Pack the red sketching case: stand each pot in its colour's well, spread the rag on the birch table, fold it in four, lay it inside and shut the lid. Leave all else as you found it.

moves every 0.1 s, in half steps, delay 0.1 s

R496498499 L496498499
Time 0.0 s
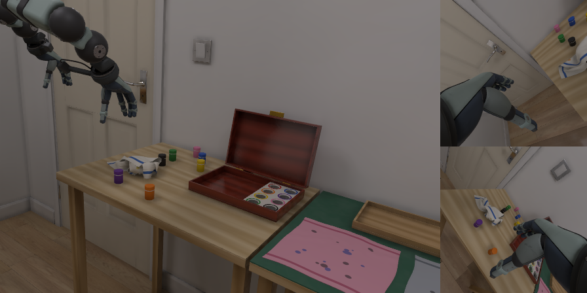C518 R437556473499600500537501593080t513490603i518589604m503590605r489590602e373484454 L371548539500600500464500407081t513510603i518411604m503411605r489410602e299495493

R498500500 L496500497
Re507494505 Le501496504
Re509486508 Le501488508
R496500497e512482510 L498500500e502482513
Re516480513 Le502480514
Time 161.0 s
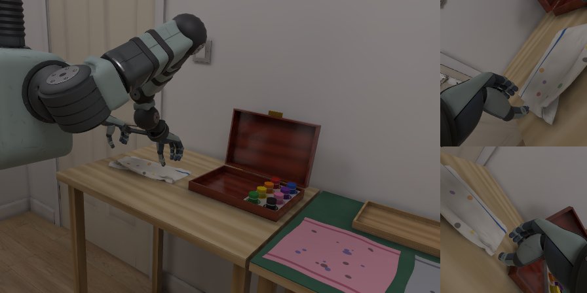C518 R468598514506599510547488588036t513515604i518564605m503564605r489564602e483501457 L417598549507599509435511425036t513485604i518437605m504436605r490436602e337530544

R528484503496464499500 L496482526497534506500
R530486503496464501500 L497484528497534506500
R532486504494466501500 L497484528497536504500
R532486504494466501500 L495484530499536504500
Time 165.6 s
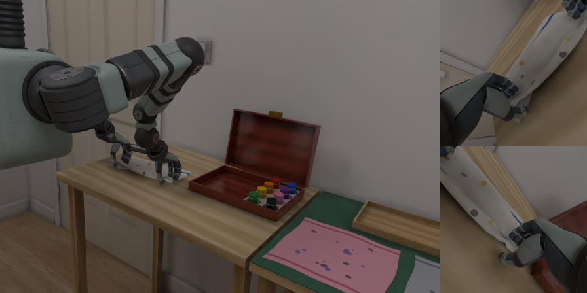C518 R467616515504600506551493586036t513515604i518564605m503564605r489564602e481514464 L421613541500600500445500417036t513485604i518437605m504436605r490436602e357532546

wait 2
Rt500503500i500496500m500496500r500496500 L501500496t500497500i500503500m500504500r500503500
R502500500t500505500i500495500m500495500r500495500 Lt500495500i500505500m500505500r500505500
R504500503i500495500m500495500r500495500 L500500498m500505500
Rt500505500i500495500m500495500r500494500 Lt500496500i500504500m500505500r500505500
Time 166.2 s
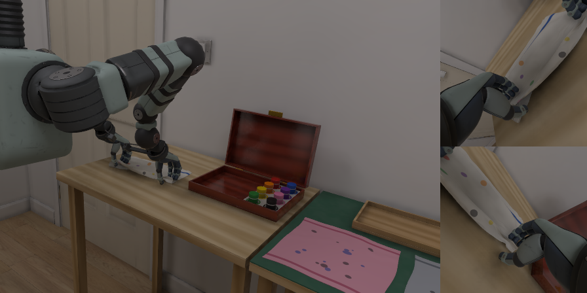C518 R467616516503600506551493586029t513518604i517559605m503560605r489560602e482514464 L422613541500600500445500417028t513481604i518441605m504441605r490440602e357533546

R502500500t500504500i500495500m500495500r500494500 Lt500496500i500504500m500505500r500505500
R504500503t500505500i500495500m500494500r500494500 L500500498t500496500i500504500m500505500r500505500
Rt500505500i500495500m500494500r500494500 Lt500496500i500504500m500505500r500505500
R502500500t500505500i500495500m500494500r500494500 Lt500496500i500504500m500505500r500505500
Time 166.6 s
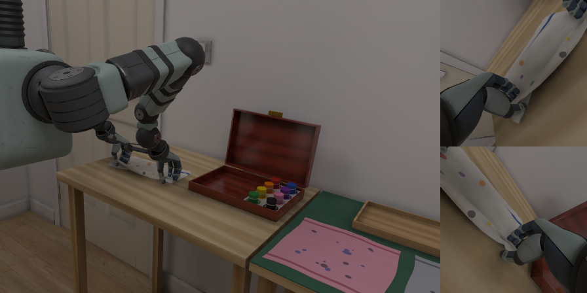C518 R467616516504600506551493586020t513521605i517554605m503554606r489553602e482514464 L422613541500600500445500417020t513478604i517445605m504446605r490445602e357533546

R502500500t500505500i500494500m500494500r500494500 Lt500496500i500505500m500505500r500505500
R502500502t500505500i500494500m500494500r500494500 Lt500496500i500505500m500505500r500505500
R502500500t500506500i500494500m500494500r500494500 Lt500496500i500505500m500505500r500505500
R502500500t500506500i500494500m500494500r500494500 Lt500495500i500505500m500505500r500505500
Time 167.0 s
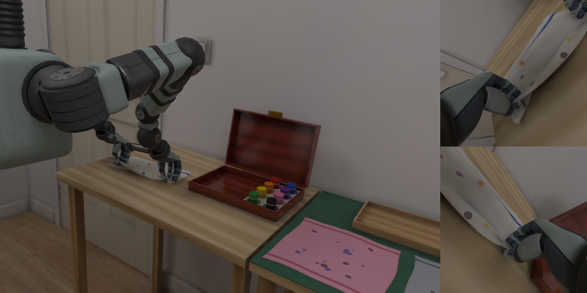C518 R468616517504600506551493586007t513527605i517546606m503546606r489545603e482514464 L422613541500600500445500417008t513473605i517451605m504453606r490452602e357533546

R502500500t500506499i500494499m500494499r500494499 Lt500495500i500505500m500506500r500505500
R502500500t500507499i500493498m500494499r500495499 Lt500495500i500505500m500506500r500505500
Rt500507499m500495499 Lt499495500i500506500m500506500r500505500
Rt501511497i499494498m501497499 Lt499495500i500506499m500505499r500505500
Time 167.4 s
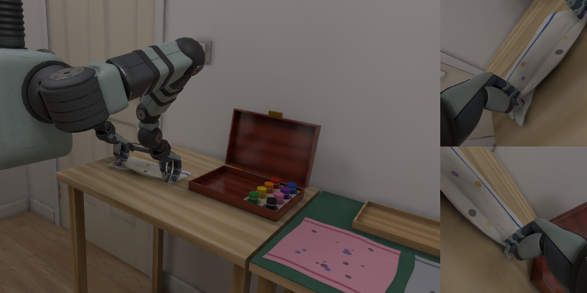C518 R468616518504600506551493586001t513529605i518543606m503542606r489539602e482514464 L422613541500600500445500417000t513469605i518455606m503458606r490457602e357533546

R500500498t503528488i498485493m501492496 Lt500493500i500507498r500504500
Rt506541475i497476486m502487492 Lt500489496i499507497m500506497
Rt507543471i497473484m502486491 Lt503471486i498516492m501511494
Rm502487492 Lt506458474i497525486m502515491
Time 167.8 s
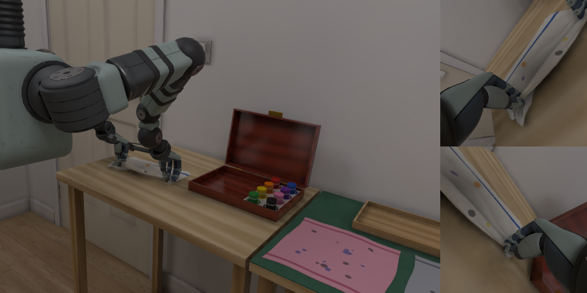C518 R468616518504600506551493586000t513532605i518542606m503540605r489539602e482514464 L422613541500600500445500417000t513468606i518457606m503459607r490462602e357533546

Rt507541472 Lt507455469i497527484m502516490
hold
Lt507458470
Rt507541472 L498500498t506459471
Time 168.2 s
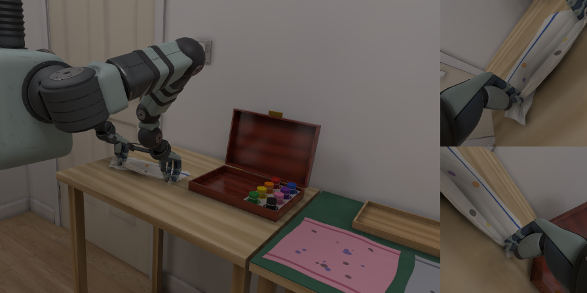C518 R468616518504600506551493586000t512532604i518543606m503540605r489539602e482514464 L422613541500600500445500417000t513464604i518456606m503461606r490462602e358533546

hold
hold
R504488503498500500500 L502488502
R508472510 L507474509
R513456517498500502500 L513458517
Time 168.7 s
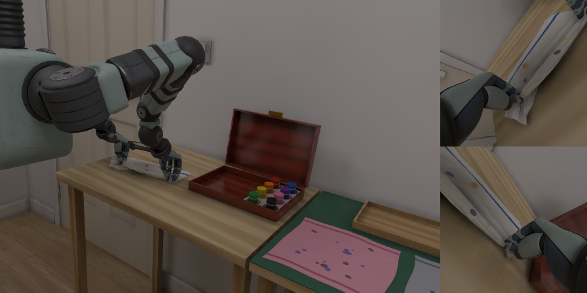C518 R469613519504600505551494586000t512533604i518543606m503540605r489539602e482512463 L422611542500600500445500417000t513464604i518456606m503461606r490462602e357531546

R516442523495500503500 L519446522i496529483
R521428532495500503500e506462479 L525432531
R528420539493502503500e501464480 L531426542
R532424548495502503500 L538430551500502500500
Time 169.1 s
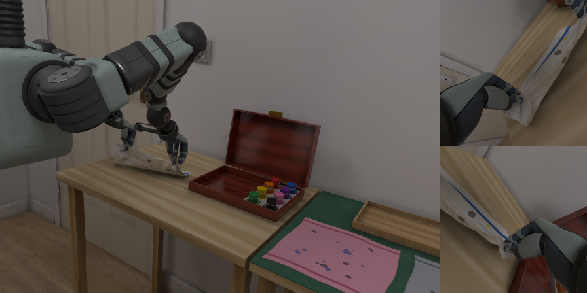C518 R474598526501600501551498586000t512533604i518542606m503540605r489539602e482503459 L428597550500600500445500417000t513464604i518456606m503461606r490462602e357523545

R533434555498502502500 L542438560
R536446559 L547448569500504500500e517488497
R540458562500502500500 L548460573500504500500e525500498
R540466562 L550466576500504500500
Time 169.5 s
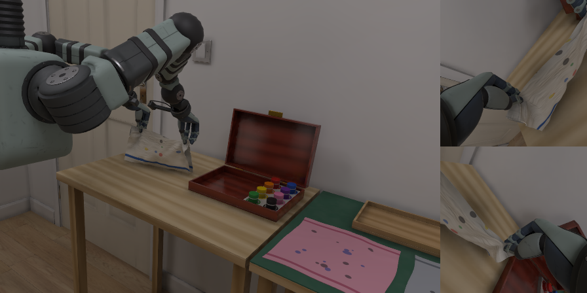C518 R482586539500600500552500585000t512533604i518542606m503540605r489539602e479501460 L438586565500600500443499418000t513463604i519456606m503461606r490462602e360519544

R538470559500502500500 L548468573
R534474551500504500500 L542472564502502498500
R527476541 L535476553502502498500
R517482529 L524482537
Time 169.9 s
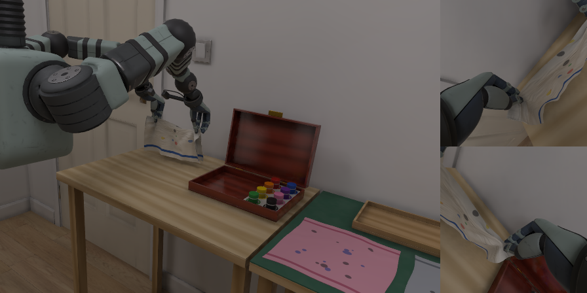C518 R489581551500600499554500584000t512533604i518542606m503540605r489539602e475504465 L446581579500600500441500419000t514463604i519456606m503461606r490462602e367518543

R511488518 L515488521500502500500
R505494507 L507492509
L502496500
hold
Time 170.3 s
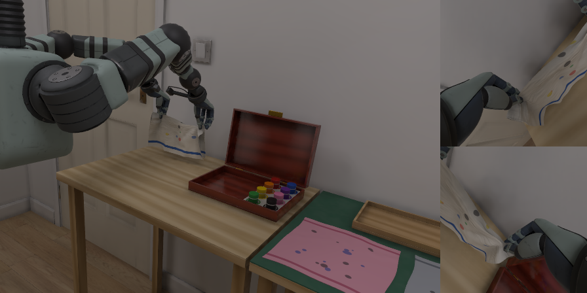C518 R492579555500600500554500584000t512533604i518542606m503540605r489539602e472507468 L449579584500600499440499420000t514463604i519456606m503461606r490462602e372517542

hold
hold
hold
hold
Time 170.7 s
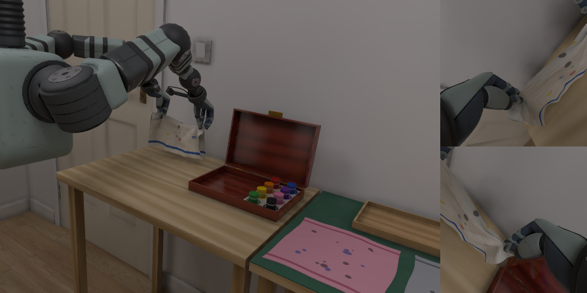C518 R492579555501600500554500584000t512533604i518542606m503540605r489539602e472507468 L449579584500600500440500420000t514463604i519456606m503461606r490462602e372517542

hold
hold
hold
hold
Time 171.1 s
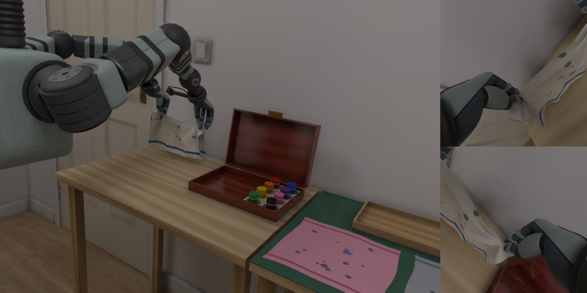C518 R492579555501600500554500584000t512533604i518542606m503540605r489539602e472507468 L449579584500600500440500420000t514463604i519456606m503461606r490462602e372517542

hold
hold
hold
hold
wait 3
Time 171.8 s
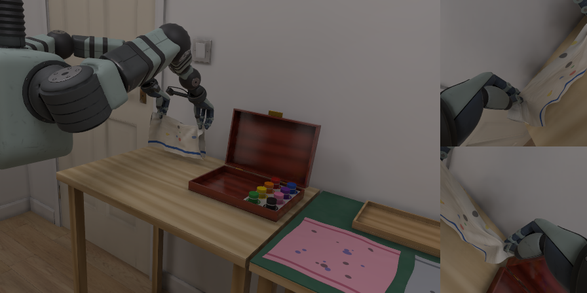C518 R492579555501600500554500584000t512533604i518542606m503540605r489539602e472507468 L449579584500600500440500420000t514463604i519456606m503462606r490462602e372517542

hold
hold
hold
hold
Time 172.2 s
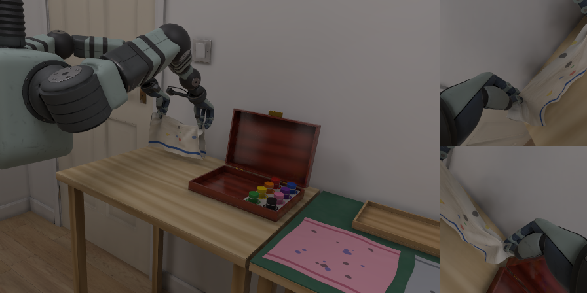C518 R492579555501600500554500584000t512533604i518542606m503540605r489539602e472507468 L449579584500600500440500420000t514463604i519456606m503461606r490462602e372517542

hold
hold
hold
hold
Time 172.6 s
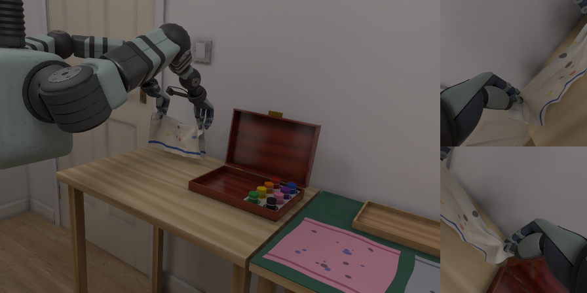C518 R492579555501600500554500584000t512533604i518542606m503540605r489539602e472507468 L449579584500600500440500420000t514463604i518456606m503461606r490462602e372517542

hold
hold
hold
hold
